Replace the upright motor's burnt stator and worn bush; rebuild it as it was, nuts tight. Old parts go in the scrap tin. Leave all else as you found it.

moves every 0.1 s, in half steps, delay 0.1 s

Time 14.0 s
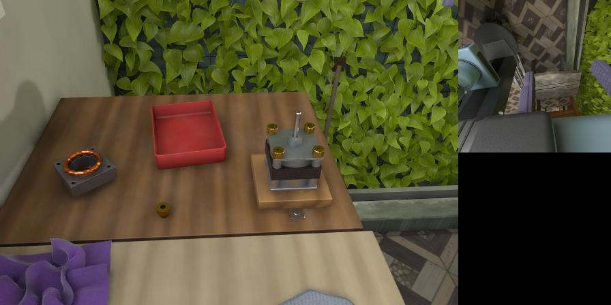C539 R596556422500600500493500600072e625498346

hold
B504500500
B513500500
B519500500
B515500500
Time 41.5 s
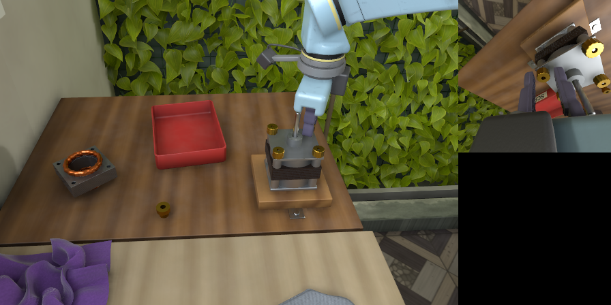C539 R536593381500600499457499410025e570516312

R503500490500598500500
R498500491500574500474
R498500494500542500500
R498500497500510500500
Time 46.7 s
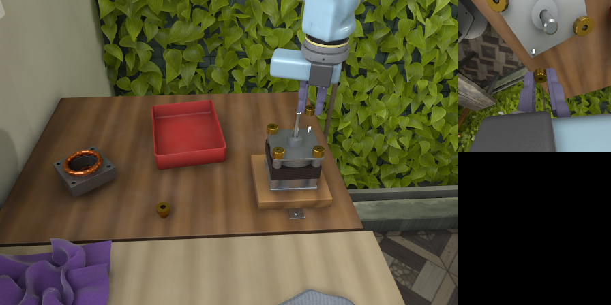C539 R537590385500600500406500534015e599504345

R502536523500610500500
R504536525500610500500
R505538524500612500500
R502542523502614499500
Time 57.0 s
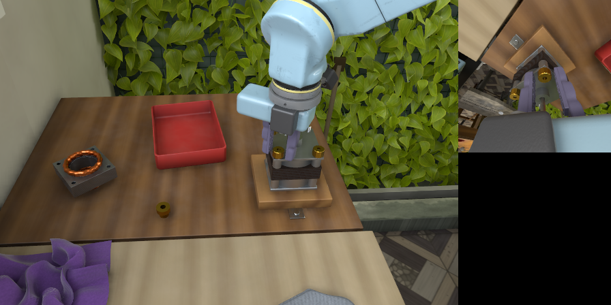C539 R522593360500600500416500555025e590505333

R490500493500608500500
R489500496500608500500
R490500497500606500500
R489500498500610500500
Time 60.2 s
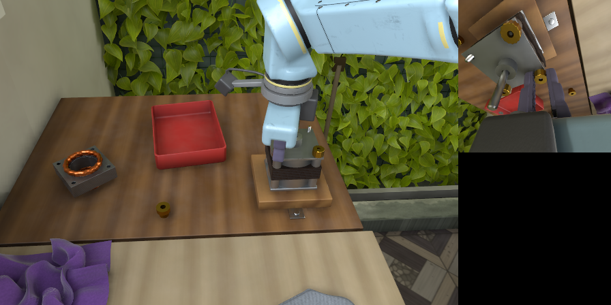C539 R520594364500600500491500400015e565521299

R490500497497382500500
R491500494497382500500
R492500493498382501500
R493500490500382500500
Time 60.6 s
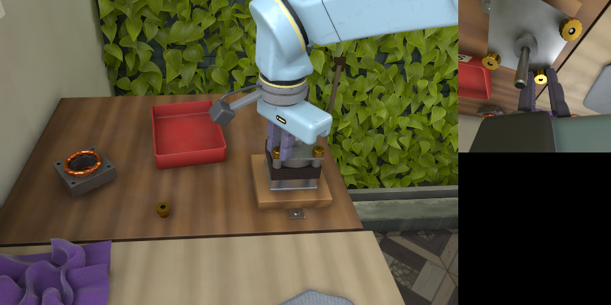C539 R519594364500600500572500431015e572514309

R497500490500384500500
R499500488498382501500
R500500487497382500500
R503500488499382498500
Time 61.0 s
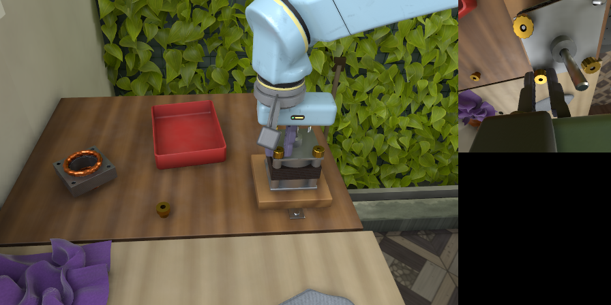C539 R518593362500600500599500512015e577510316

R504500489500384500500
R507500490500386500500
R508500491499388498500e517492520
R510500493499390498500e516494518
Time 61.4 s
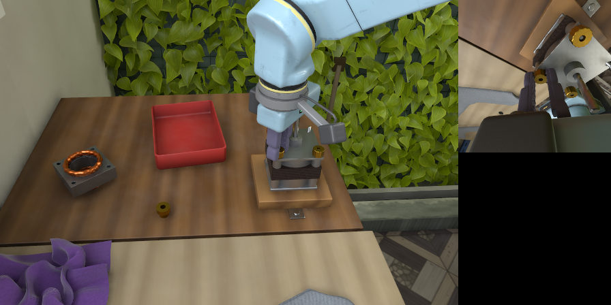C539 R518593360500600500555500584015e582507322

R509500496499388498500
R510500497499388498500
R510500500499388498500
R511500502499390498500
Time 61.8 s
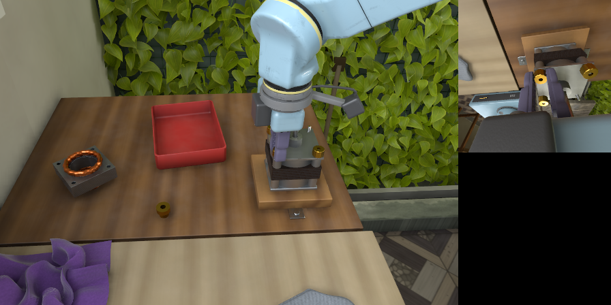C539 R520593360500600500474500596015e585506327

R510500503500394500500
R508500504498394501500
R506500505499392498500
R505500506499392498500
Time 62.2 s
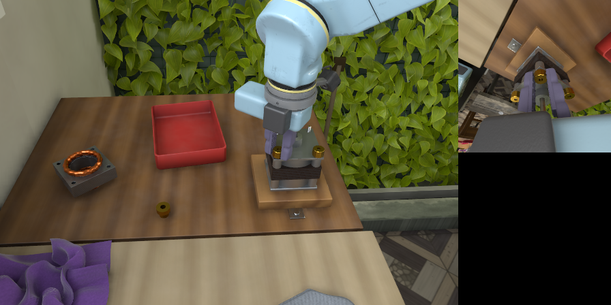C539 R521593361500600500412500547015e589505333

R503500508499394498500
R500500507498400501500
R500500507498412501500
R499500506500432500500
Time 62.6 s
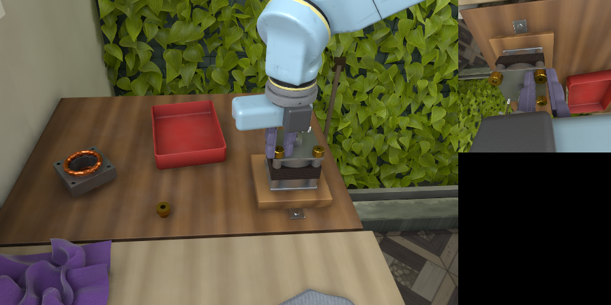C539 R522593362500600500404500472015e591506338

R500500503500464500500
hold
hold
R501500502500500500510
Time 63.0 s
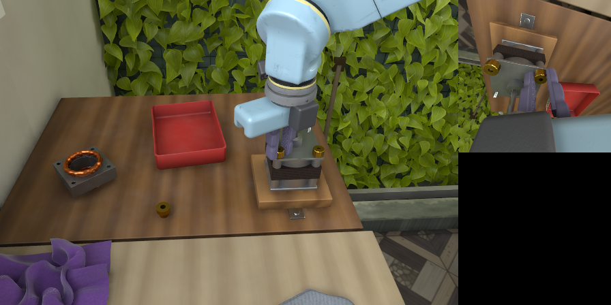C539 R522593363500600500413500451015e591506340

R503500500500506500500
R506500501500530500500
R508500497500558500500
R505500494500584500500
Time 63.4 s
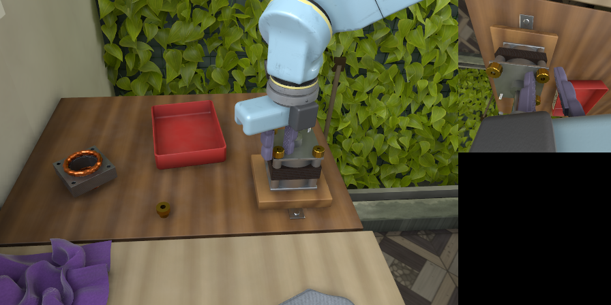C539 R522593363500600500407500465025e592506340

R502500489500600500500
R499500488500606500500
R496500488500606500500
R494500489500606500500
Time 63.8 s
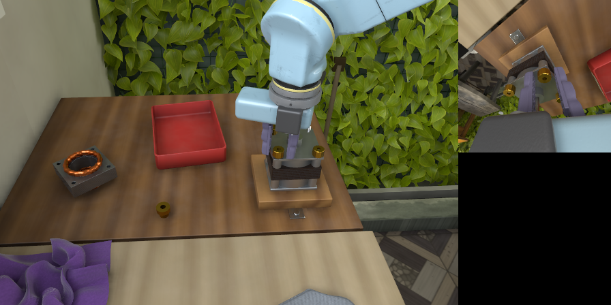C539 R523593361500600500407500537025e590505335

R493500490500606500500
R491500494500608500500
R489500496502608499500
R488500497500606497500
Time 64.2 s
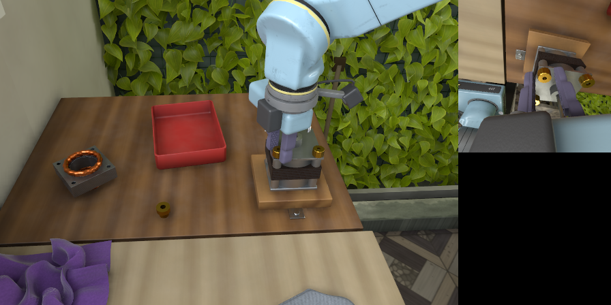C539 R521593359500600500462500592025e588505330

R489500498500610500500e476508471
R490500503500612500500
R488500504500614500500
R488500507500616500500
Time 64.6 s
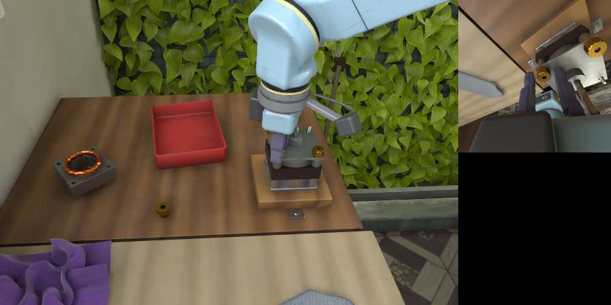C539 R519593359500600500543500590025e583507324

R492500509500618500500
R496500511500618500500
R497502512499618498500
R498502511499618498500
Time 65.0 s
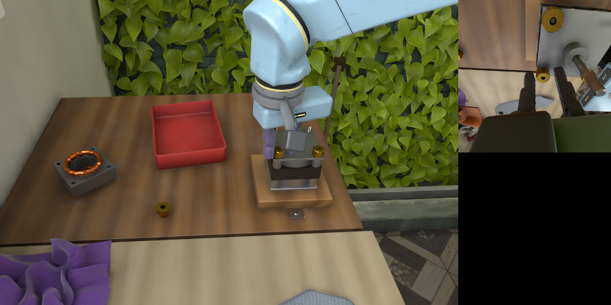C539 R517593361500600500597500524025e578509318

R501500512500618500500
R503500510500616500500
R506500511500616500500e472522463
R509500508502618499500
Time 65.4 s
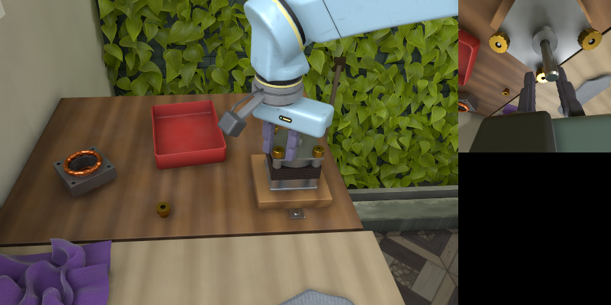C539 R517593364500600499580500440025e573513313

R512500506502618499500
R512502506500618500500
R511502502500618500500
R512500499500616500500
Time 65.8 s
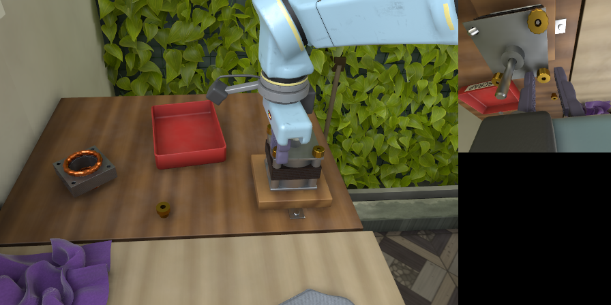C539 R520594365500600500503500400025e567518304

R512500496500616500500
R511500494500614500500
R506500491500594500500
R501500492500570500474
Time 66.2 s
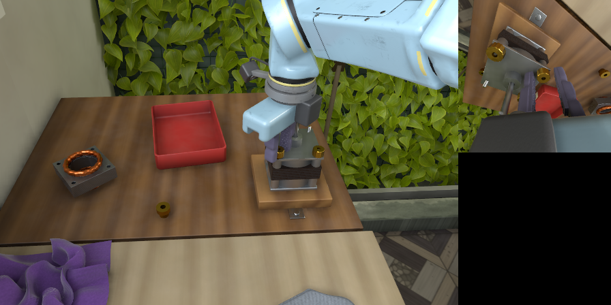C539 R522593364500600500427500432025e561527295

R498502494500538500500
R496502498502504499500
R498500501502470499500
R497500502500438500500
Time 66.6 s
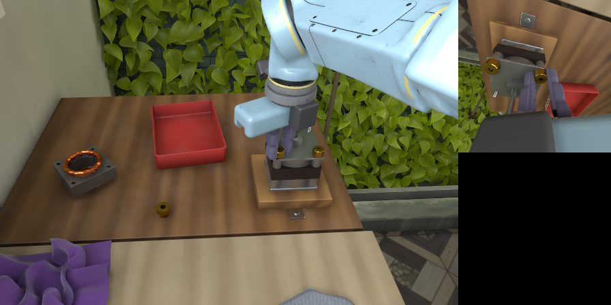C539 R522593363500600500415500447015e558531291

R495500504500408500500
R494500505500390500500
R492500503497384500500
R491500502497382500500
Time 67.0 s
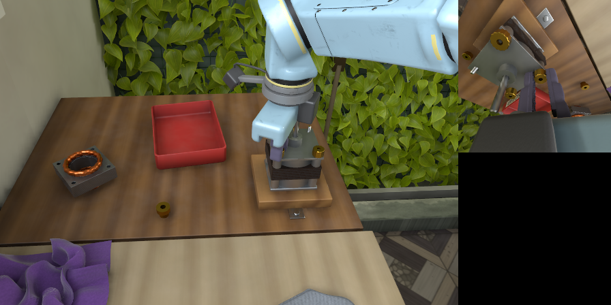C539 R521593364500600500470501405015e564523297

R492500499498382501500
R492500496498382501500
R492500493500384500500
R492500493500382500500
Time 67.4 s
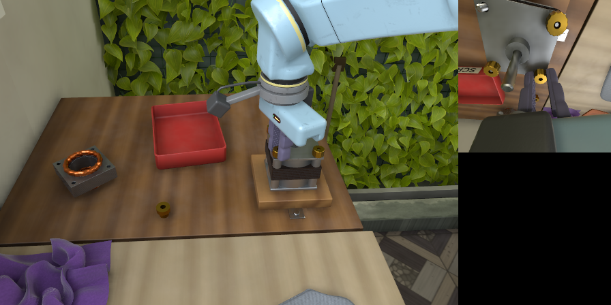C539 R519593364500600500555500416015e570515307

R494500492500382500500
R497500490497382500500
R499500488497382500500
R500500490500384500500
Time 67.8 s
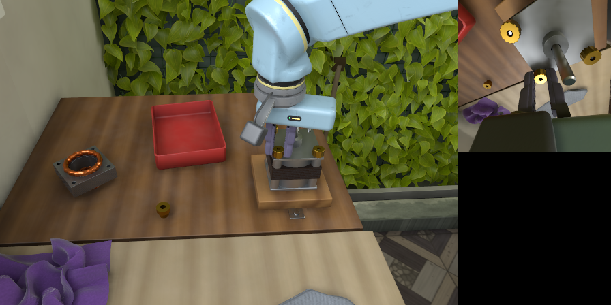C539 R518593362500600500599500490015e576511315

R503500490500382500500
R504500489499384498500
R506500491499386498500
R507500492499388498500
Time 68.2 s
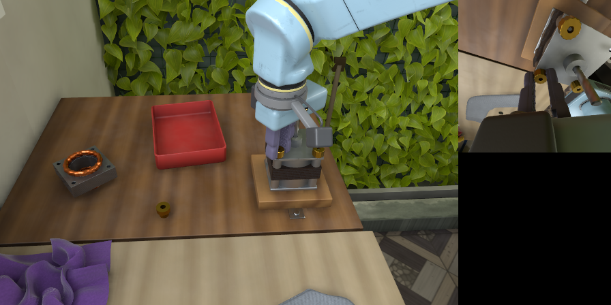C539 R518593361500600500571500570015e581508321

R508500494497388500500
R509500496498388501500
R509500498500388500500
R510500500500388500500
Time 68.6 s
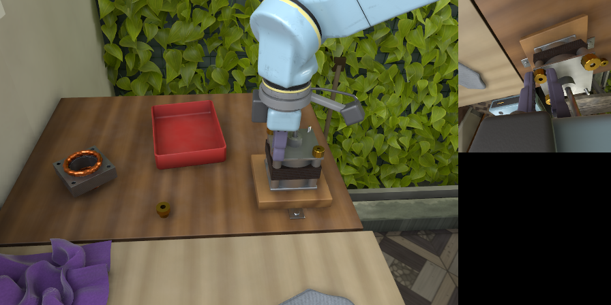C539 R520593360500600500494500600015e585506327

R508500501499392498500
R508500504499392498500e510498517
R506500505500394500500
R506500505498394501500
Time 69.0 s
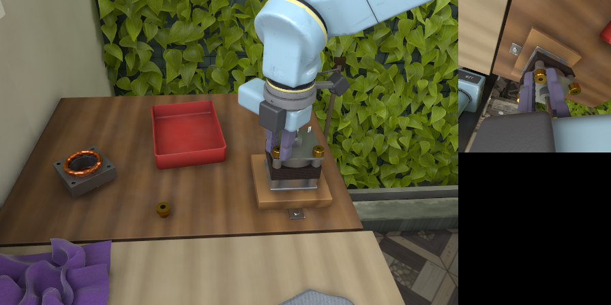C539 R521593361500600500423500564015e588505332

R505500506498392501500
R502500506500394500500
R500500507500398500500
R499500506499412498500
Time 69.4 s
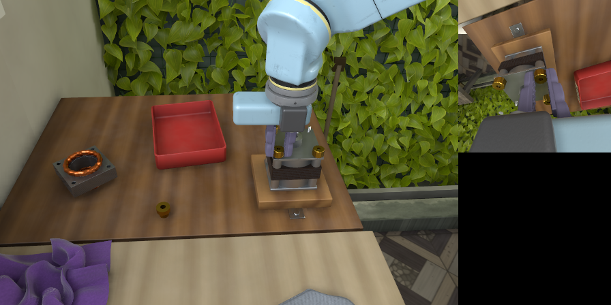C539 R522593362500600500401500489015e590505337

R499500506499434498500
R500500503500464500500
hold
hold
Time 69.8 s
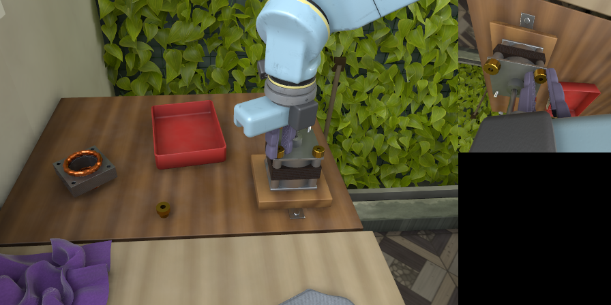C539 R521593363500600500413500451015e591506340

R501500502500502500510
R503500500500506500500
R507500500500528500500
R508500497500558500500
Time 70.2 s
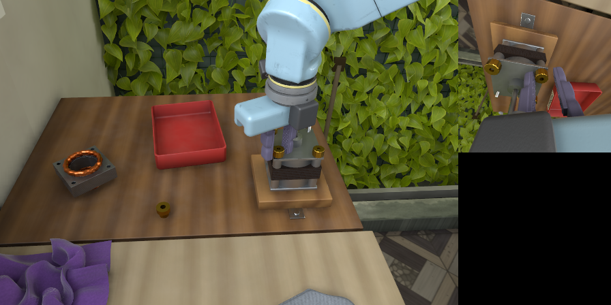C539 R522593363500600500411500455025e591506340

R504500492500584500500
R502500489500600500500
R499500488500604500500
R497500490500606500500
